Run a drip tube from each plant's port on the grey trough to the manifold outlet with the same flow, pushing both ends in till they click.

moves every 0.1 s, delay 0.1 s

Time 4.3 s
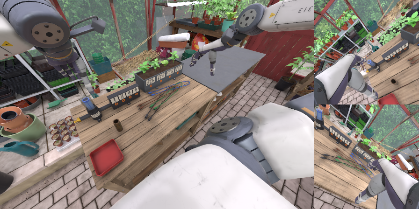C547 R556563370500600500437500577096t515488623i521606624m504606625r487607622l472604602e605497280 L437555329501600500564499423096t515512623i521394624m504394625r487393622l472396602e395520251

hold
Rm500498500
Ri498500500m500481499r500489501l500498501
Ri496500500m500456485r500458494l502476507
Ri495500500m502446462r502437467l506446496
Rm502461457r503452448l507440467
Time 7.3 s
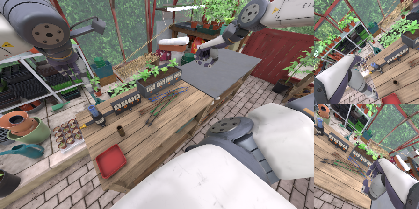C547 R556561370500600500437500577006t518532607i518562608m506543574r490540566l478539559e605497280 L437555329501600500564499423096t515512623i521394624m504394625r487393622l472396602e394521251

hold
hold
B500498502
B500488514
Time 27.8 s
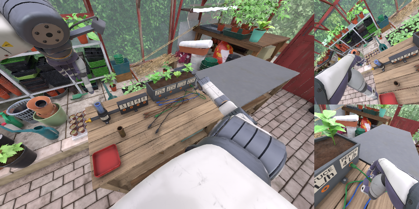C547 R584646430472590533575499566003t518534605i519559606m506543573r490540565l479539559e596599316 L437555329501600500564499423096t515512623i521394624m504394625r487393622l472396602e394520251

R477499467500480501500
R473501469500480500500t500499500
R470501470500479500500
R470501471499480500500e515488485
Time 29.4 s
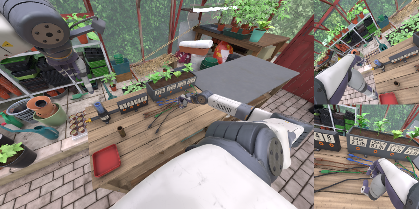C547 R540646380459591490474500597007t518531606i518563608m506543574r490540566l478539559e615582298 L437555329501600500564499423096t515512623i521394624m504394625r487393622l472396602e395520251

R469500470500480500500
R470500470500480500500
R469501470499480500500
R470501471499480500500e494493518
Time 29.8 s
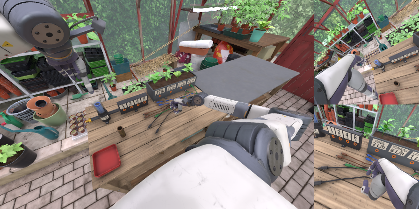C547 R528646368464591479449500586007t518531606i518563608m506543574r490540566l478539559e615579302 L437555329501600500564499423096t515512623i521394624m504394625r487393622l472396602e395520251

R471502471500480500500e493493519
R472503471500480501500
R472507470500480501500
R473510470500481500500
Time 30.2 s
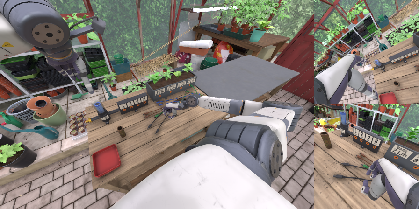C547 R515647354472591469425500566007t518531606i518563608m506543574r490540566l478539559e611578311 L437555329501600500564499423096t515512623i521394624m504394625r487393622l472396602e395520251

R477512473500483500500
R482511478499486500500
R490507488499491500500
R496503495
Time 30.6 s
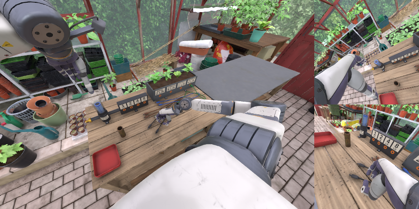C547 R508651345479591463413500550007t518531606i518563608m506543574r490540566l478539559e608582314 L437555329501600500564499423096t515512623i521394624m504394625r487393622l472396602e395520251

hold
hold
hold
R495508497501501500500
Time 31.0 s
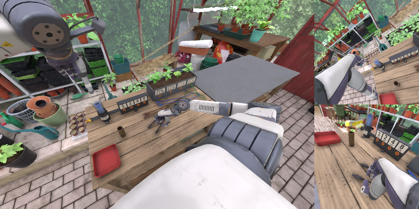C547 R507652344480591462412500547007t518531606i518563608m506543574r490540566l478539559e606584314 L437555329501600500564499423096t515512623i521394624m504394625r487393622l472396602e395520251

R491516494
R490521493
R492521494500501500500
R495518497
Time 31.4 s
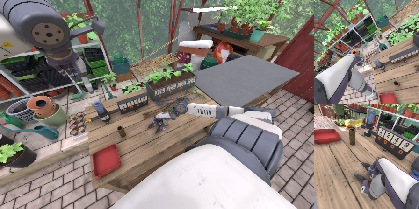C547 R504658342480591463412500548007t518531606i518563608m506543574r490540566l478539559e605589313 L437555329501600500564499423096t515512623i521394624m504394625r487393622l472396602e395520251

R498515498
R500509500
hold
hold
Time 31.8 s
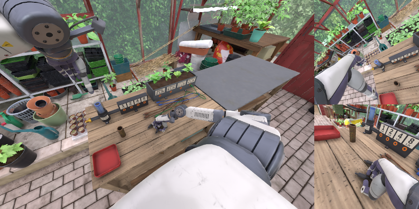C547 R503663341480591463412500548007t518531606i518562608m506543574r490540566l478539559e603594312 L437555329501600500564499423096t515512623i521394624m504394625r487393622l472396602e394520251

Rt500505500i501495500
hold
Ri501495500
Ri500495500
Ri500495500
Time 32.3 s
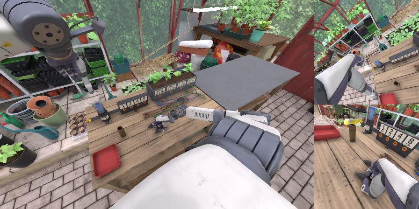C547 R503663341480591463412500548000t518535606i519558608m506543574r490540566l478539559e603593312 L437555329501600500564499423096t515512623i521394624m504394625r487393622l472396602e394520251

Rt500500498i500497498m500500499r500500499
Rt500505496i501495496m500500497r500500497l501500498
Rt501508495i502494495m500500497
Rt500505498i501495498m500500497r500500497l501501497
